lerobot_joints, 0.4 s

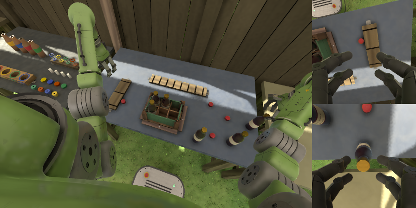R joints 26 37 22 49 127 139 101, 590 -445 179, 0 0 -100, 100 0 0, 46, tips 19 -31 147, 18 31 147, -18 31 146, -18 -30 146. L joints 29 7 91 21 75 -164 -57, 493 423 312, 0 -1 -100, 22 98 0, 42, tips 19 29 147, 18 -29 147, -18 -29 147, -18 29 146. Torso joints 775. Base. Camera 99 22 806, 49 16 -85, 32 -95 0
{"right_j1.pos": 26.1, "right_j2.pos": 36.8, "right_j3.pos": 22.2, "right_j4.pos": 49.2, "right_j5.pos": 127.2, "right_j6.pos": 138.6, "right_j7.pos": 100.9, "right_grip.pos": 36, "right_thumb_x.pos": 18.8, "right_thumb_y.pos": -30.7, "right_thumb_z.pos": 146.8, "right_index_x.pos": 18.4, "right_index_y.pos": 31.3, "right_index_z.pos": 146.7, "right_middle_x.pos": -18.4, "right_middle_y.pos": 30.6, "right_middle_z.pos": 146.5, "right_ring_x.pos": -18.4, "right_ring_y.pos": -30.5, "right_ring_z.pos": 146.4, "left_j1.pos": 29.0, "left_j2.pos": 6.9, "left_j3.pos": 90.9, "left_j4.pos": 20.5, "left_j5.pos": 75.0, "left_j6.pos": -164.2, "left_j7.pos": -56.9, "left_grip.pos": 33, "left_thumb_x.pos": 18.6, "left_thumb_y.pos": 29.3, "left_thumb_z.pos": 146.6, "left_index_x.pos": 18.4, "left_index_y.pos": -28.6, "left_index_z.pos": 146.6, "left_middle_x.pos": -18.4, "left_middle_y.pos": -28.8, "left_middle_z.pos": 146.6, "left_ring_x.pos": -18.4, "left_ring_y.pos": 29.0, "left_ring_z.pos": 146.2, "t1.pos": 774.6, "forward.pos": 0.0, "left.pos": 0.0, "turn_left.pos": 0.0}

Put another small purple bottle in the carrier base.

{"right_j1.pos": 25.9, "right_j2.pos": 37.6, "right_j3.pos": 13.6, "right_j4.pos": 49.9, "right_j5.pos": 135.7, "right_j6.pos": 125.9, "right_j7.pos": 109.6, "right_grip.pos": 37, "right_thumb_x.pos": 19.1, "right_thumb_y.pos": -30.0, "right_thumb_z.pos": 146.4, "right_index_x.pos": 18.4, "right_index_y.pos": 30.8, "right_index_z.pos": 146.7, "right_middle_x.pos": -18.4, "right_middle_y.pos": 30.3, "right_middle_z.pos": 146.6, "right_ring_x.pos": -18.4, "right_ring_y.pos": -30.4, "right_ring_z.pos": 146.4, "left_j1.pos": 29.0, "left_j2.pos": 6.8, "left_j3.pos": 90.9, "left_j4.pos": 20.5, "left_j5.pos": 75.0, "left_j6.pos": -164.2, "left_j7.pos": -56.9, "left_grip.pos": 33, "left_thumb_x.pos": 18.7, "left_thumb_y.pos": 29.3, "left_thumb_z.pos": 146.6, "left_index_x.pos": 18.4, "left_index_y.pos": -28.5, "left_index_z.pos": 146.5, "left_middle_x.pos": -18.4, "left_middle_y.pos": -29.5, "left_middle_z.pos": 146.5, "left_ring_x.pos": -18.4, "left_ring_y.pos": 29.1, "left_ring_z.pos": 146.1, "t1.pos": 774.6, "forward.pos": 0.0, "left.pos": 0.0, "turn_left.pos": 0.0}
